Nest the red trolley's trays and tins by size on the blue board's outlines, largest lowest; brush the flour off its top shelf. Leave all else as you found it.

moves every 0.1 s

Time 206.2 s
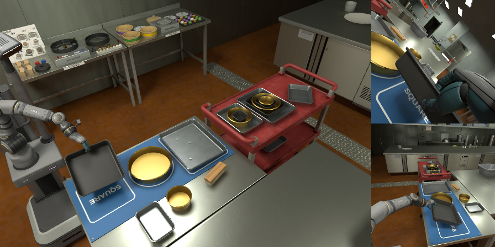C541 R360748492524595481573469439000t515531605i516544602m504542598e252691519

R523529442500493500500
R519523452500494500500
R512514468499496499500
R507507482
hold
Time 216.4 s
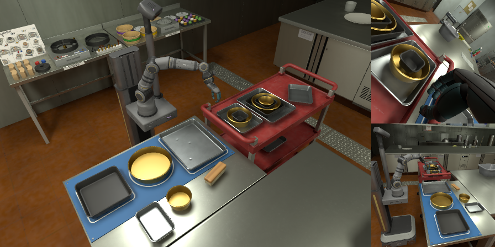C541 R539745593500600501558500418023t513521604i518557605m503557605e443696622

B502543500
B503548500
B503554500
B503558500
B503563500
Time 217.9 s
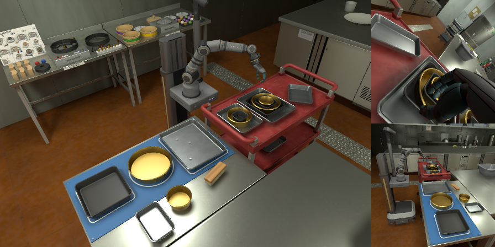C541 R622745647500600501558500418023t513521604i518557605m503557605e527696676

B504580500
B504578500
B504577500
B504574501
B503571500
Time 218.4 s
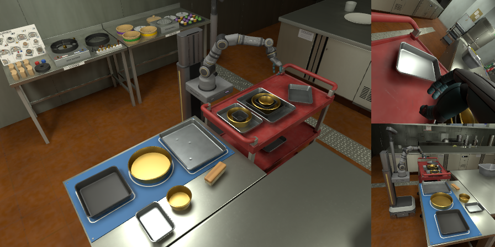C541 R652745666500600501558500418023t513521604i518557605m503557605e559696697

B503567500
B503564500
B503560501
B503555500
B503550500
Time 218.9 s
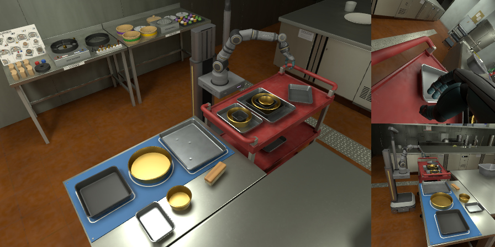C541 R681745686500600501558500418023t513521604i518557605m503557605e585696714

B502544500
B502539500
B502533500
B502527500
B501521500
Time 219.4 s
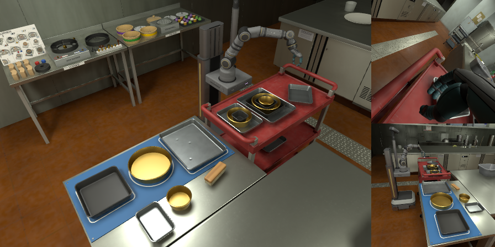C541 R697745696500600501558500418023t513521604i518557605m503557605e601696724

R499499499 B500514500
B500508500
hold
hold
hold
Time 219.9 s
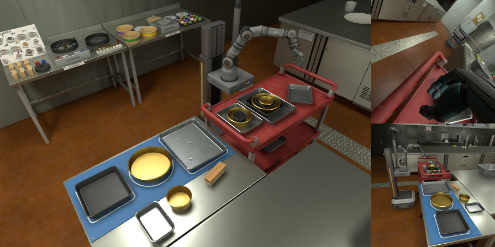C541 R700745698500600501558500418023t513521604i518557605m503557605e604696726

hold
R492500491500503500500
R482500480500507500500
R468501465499512500500
R458502453499516500500
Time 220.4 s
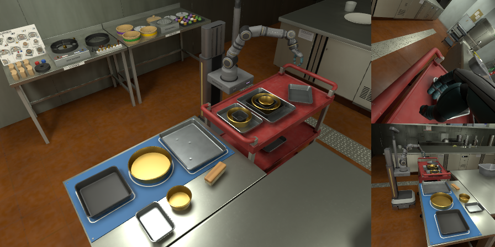C541 R696745694500600500554500416023t513521604i518557605m503557605e602695726

R450502445499519500500
R447502441499521500500
R446503441499522500500
R445503441498522500500
R445503440498522500500
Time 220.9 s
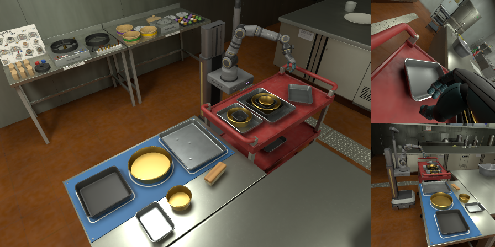C541 R677746674501600499530499405023t513521604i518557605m503557605e594692728

R445503440498522500500
R445502440498521500500
R446502440498521500500
R445503440498521500500
R446504440499521500500
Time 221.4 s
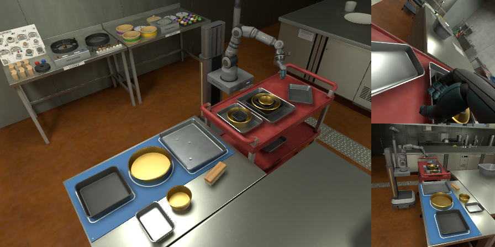C541 R656747652500600496504496400023t513521604i518557605m503557605e590692727

R446506440499519500500
R446510441499516500500
R447515442499511500500
R449519444499507500500
R455520451
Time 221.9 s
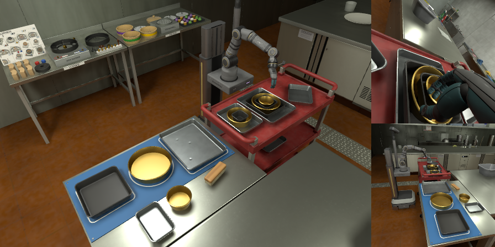C541 R636751631500600496484496401023t513521604i518557605m503557605e591693721

R463518460
R476512474
R487507486
hold
hold
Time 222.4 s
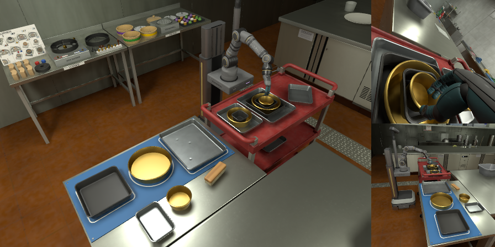C541 R626756621499600495483495402023t513521604i518557605m503557605e590694717

hold
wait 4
R501500501
hold
hold
hold
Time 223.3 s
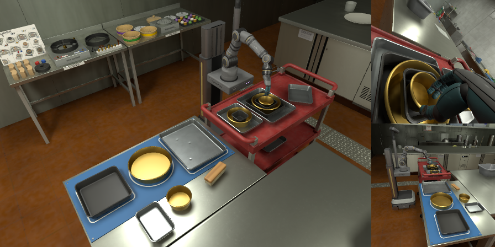C541 R626756622499600495483495402023t513521604i518557605m503557605e590694717

hold
R499506498
R499514496
R498520496
R499523496
R499522496
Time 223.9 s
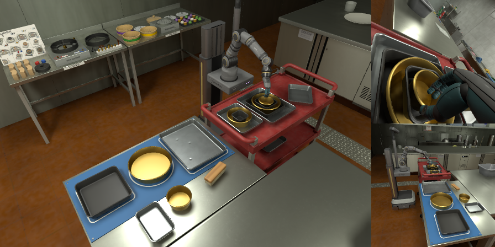C541 R626761621499600495483495402023t513521604i518557605m503557605e591695716

R499521495
R499519494
R499517493
R499512495
hold
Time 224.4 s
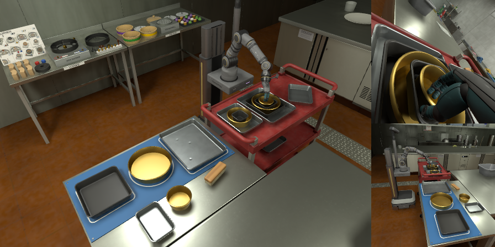C541 R625768619499600495483495402023t513521604i518557605m503557605e593696713

hold
hold
hold
Rt500506500i500494500m500494500
Rt501515499i500484494m500485492
Ri500483494m501485492
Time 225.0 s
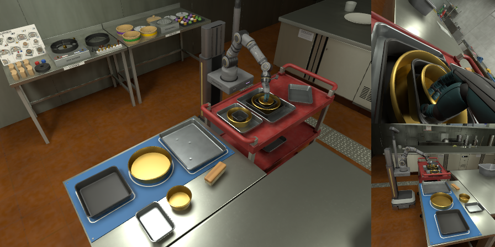C541 R625769619499600495483495402019t513523604i518555605m503555605e593697712

Ri499484493m501485491
Rt501507499i499485491m501487490
Rt501512497i499486491m500487490
Rt501519494i499487491
Rt501527490i499490493m500494495
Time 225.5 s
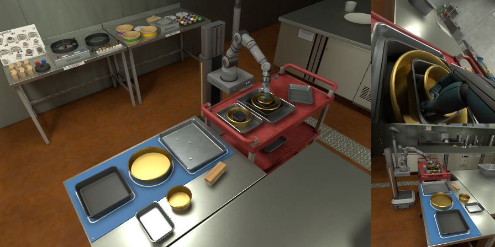C541 R625768619499600495483495402000t515527606i517538598m504537593e593697712

Rt500530488m500496497
Rt499531487
Rt499532485
hold
hold
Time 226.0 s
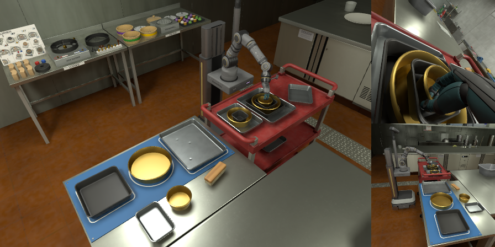C541 R625768619499600495483495402000t515528606i518539599m504538594e593697712

R500492499
R500482499501500500500
R500467498502500500500
R500457499503500500500
R499455499
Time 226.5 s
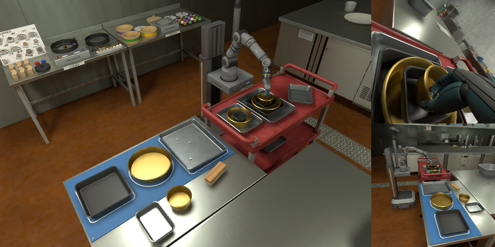C541 R625760618499600497483497402000t515528606i518539599m504539594e592696713

R500461500
R500473500502500500500
R500485500
hold
hold
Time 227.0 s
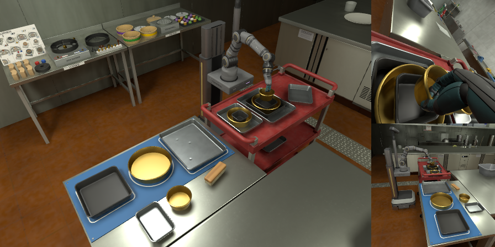C541 R625751619499600499483499402000t515528606i518539599m504539594e591696714

hold
hold
B498503500
B492510500
B482521500
B472532500
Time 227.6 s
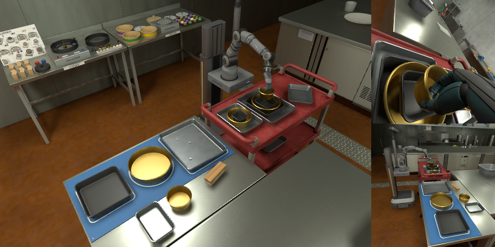C541 R627752624499600500483499402000t515528606i518539599m504539594e592696719

B465541500
B460547500
B457550500
B457550500
B459548500
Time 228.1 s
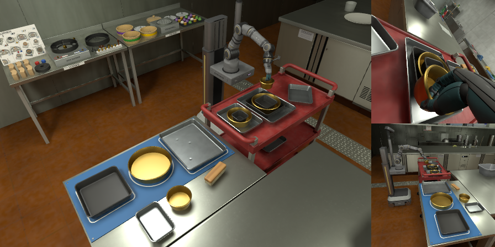C541 R634751655499600499483499402000t515528606i518539599m504539594e599696747

B464542500
B470534500
B479524500
B489513500
hold
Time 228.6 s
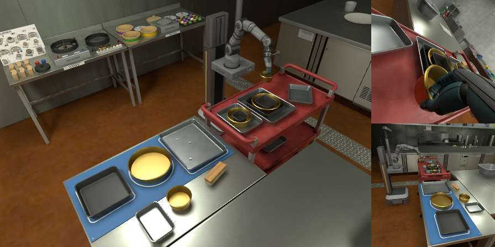C541 R638751672499600499483499402000t515528606i518539599m504539594e604696767

hold
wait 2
R500499500
hold
hold
R500503500500496500500
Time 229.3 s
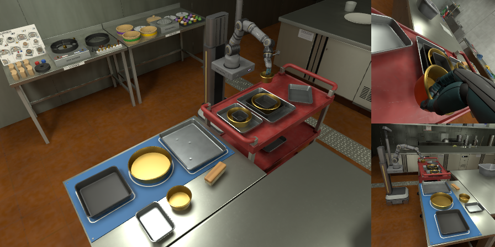C541 R638751671499600499483499402000t515528606i518539599m504539594e604696767

R500506501501491500500
R501510502502484501500
R501513502502479501500
R501516503503475501500
R501517503503473501500
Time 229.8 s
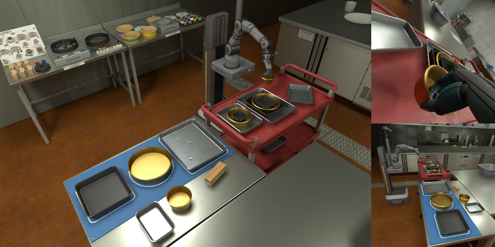C541 R639755672498600501501501400000t515528606i518539599m504539594e602695767

R501517504503472501500
R501517503502472501500
R501517504502473501500
R501517503502473502500
R501517503503473502500
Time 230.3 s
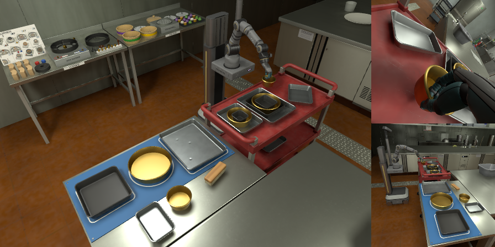C541 R639761674496600504536505407000t515528606i518539599m504539594e599695766

R501518503503474501500
R501521502502480501500
R500524502501486500500
R501522500498493498500
R501518500496497496500
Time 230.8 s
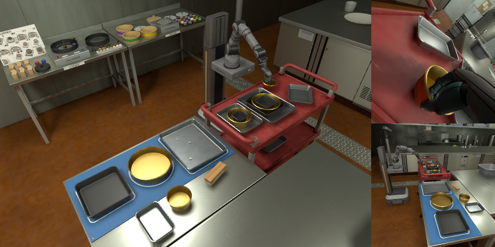C541 R639768675493600505557508418000t515528606i518539599m504539594e596697761

R500511499495499496500
hold
hold
hold
hold
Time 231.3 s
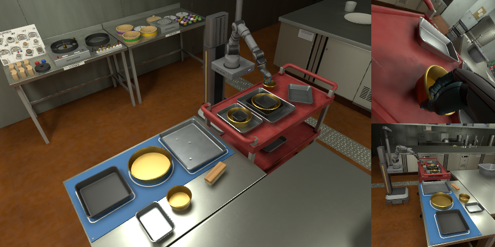C541 R640772675497600500558502419000t515528606i518539599m504538594e595697762

hold
Rt497505499i499494497m500497498
R500501500t501500500i500499500m500499500
R500500500t500499500i500501500m500501500
R500498500t500500499i500503501m500502501
R500491500t500499500m500503501
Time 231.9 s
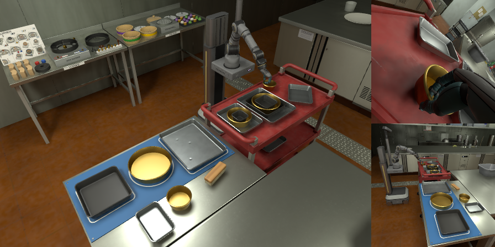C541 R640772675497600500558502419002t516526606i518541599m504539594e595697762

R500482500t500498500i500504501m500504502
R499472500t498492499i501513504m500513507
R499463500t498494499i500515505m500514508
R497453502500500499500t498496499m499512507
R496445504500500498500t498500499i499506502m499507504
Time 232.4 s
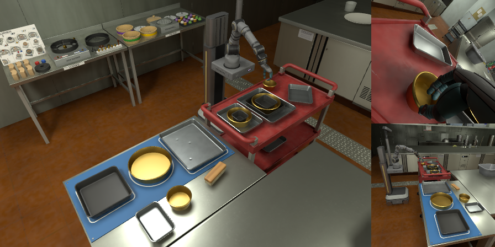C541 R639760675497600500558502419023t514520605i518556604m504554603e595695765

R495446505500500497500m499504503
R496453505
R497469504
R498482502500500499500
R499493501
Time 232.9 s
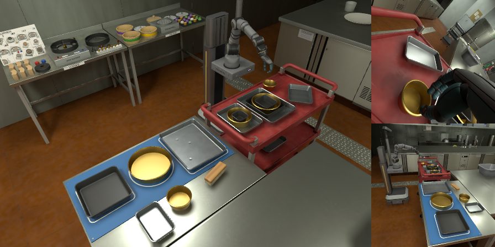C541 R638746677500600500558500419023t513521604i518557605m503557605e595694770

hold
hold
hold
B502497500
B506488500
B513475500
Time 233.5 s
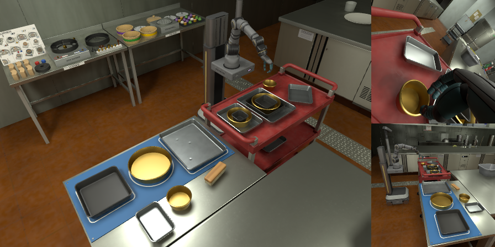C541 R637745675500600500558500419023t513521604i518557605m503557605e594693769

B520461500
B526451500
B529444500
B531442500
B530443499
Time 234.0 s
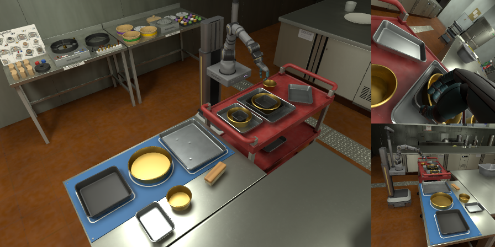C541 R625746651500600500558500419023t513521604i518557605m503557605e582693745

B528448499
B523457500
B517468500
B509482500
hold
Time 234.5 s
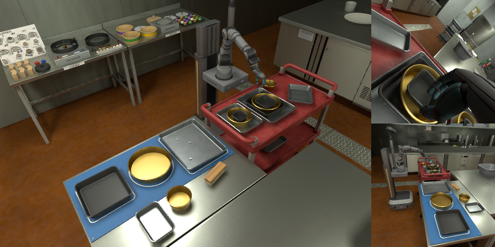C541 R615746631500600500558500419023t513521604i518557605m503557605e572693725

hold
hold
hold
hold
R500506495
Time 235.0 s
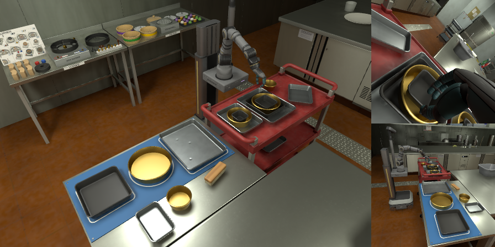C541 R615746632500600500558500419023t513521604i518557605m503557605e572693725

R501512490499500499500
R501522482498500498500
R501529476497500498500
R501530476497500498500
R501527478497500498500
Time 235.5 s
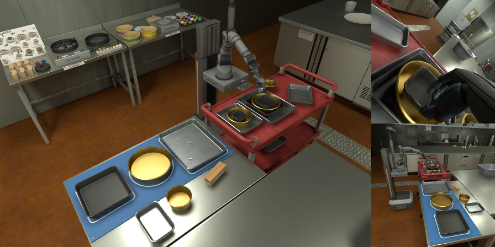C541 R616754625502600497558497419023t513521604i518557605m503557605e572696720

R501518486
hold
hold
R500501499
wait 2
R501507498
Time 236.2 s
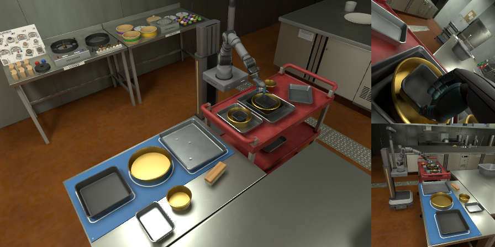C541 R616758622503600496558495419023t513521604i518557605m503557605e572697716

R502515497
R502522497501501500500
R502525497
R502524497
R503523497500500500500
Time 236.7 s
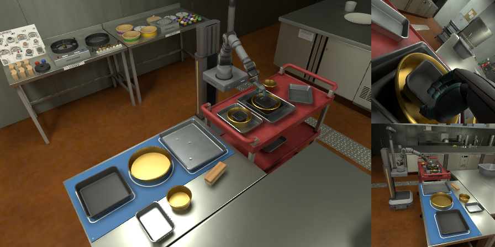C541 R616764621503600497558495418023t513521604i518557605m503557605e572698714

R503521496
R503518496
R502513496
hold
hold
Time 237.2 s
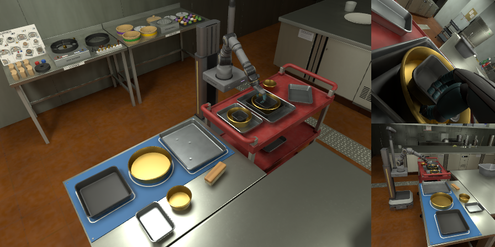C541 R617771620503600496558495419023t513521604i518557605m503557605e572700711

hold
hold
Rt501506500i500493500m500494500
Rt502515499i500484494m501484492
Ri500484494
Ri499484493m501485491
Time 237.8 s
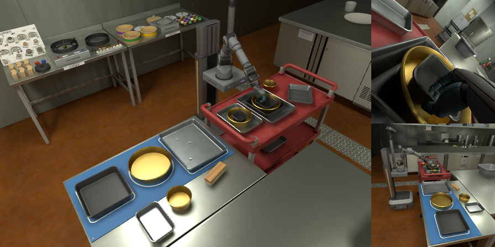C541 R617771620503600496558495419006t514529604i518547602m504548602e572700710

Rt500508499i499486491m501487490
Rt500511498i498486491m501487490
Rt500517495i499486490m501489490
R500500500t501525492i499487490m501491492
Rt501528489i498487490
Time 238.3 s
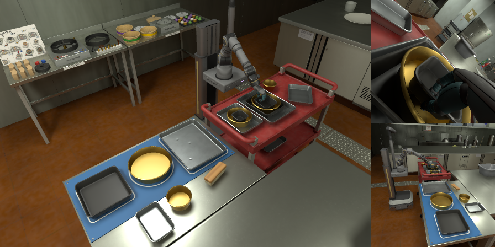C541 R617771620503600496558495419000t514528606i517538597m504539595e572700711

Rt501529489
Rt501530488
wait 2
R500491500500500500500
R500481500499500499500
R499466500498500498500
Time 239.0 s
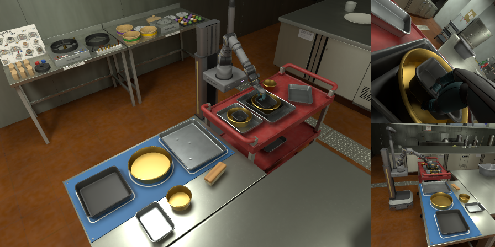C541 R617768620504600495558494419000t513529606i518538597m504539595e572700711

R499454500497500498500
R499444500497500497500
R500438500497500498500
R500443500497500498500
R500452500
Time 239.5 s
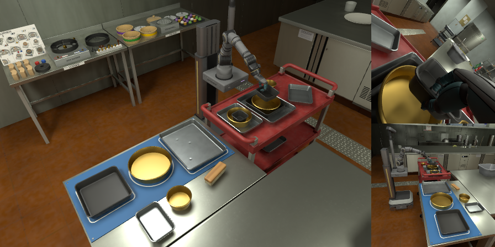C541 R617750620506599492558490419000t513529606i518538597m504539595e572697717

R500469500
hold
hold
hold
R500499500500500499500
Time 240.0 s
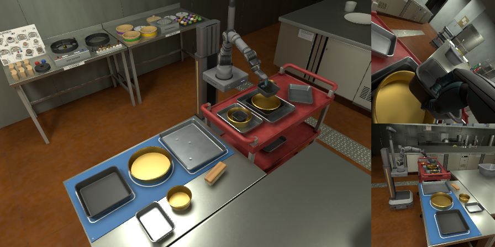C541 R617743620507599491558488419000t513529606i518538597m504539595e572696718

hold
hold
hold
hold
B500497500
B500491500
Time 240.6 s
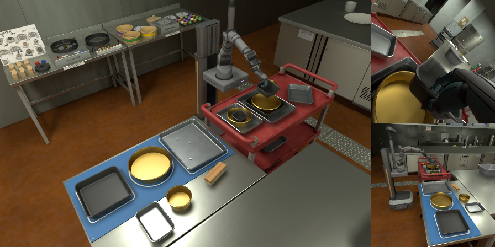C541 R617742620507599491558488419000t513529606i518538597m504539595e572696718

B501483500
B501475500
B501468500
B501461500
B502455500
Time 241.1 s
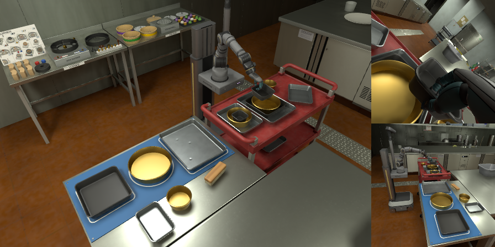C541 R606742611507599491557488419000t513529606i518538597m504539595e562696710

B503449500
B503443500
B502438500
B502433501
B503430501
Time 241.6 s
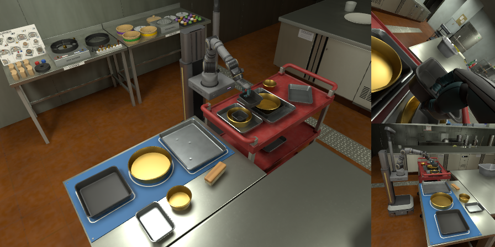C541 R585743594507599491558488419000t513529606i518538597m504539595e539696692

B504426500
B503424500
B503422500
B503421500
B503420500
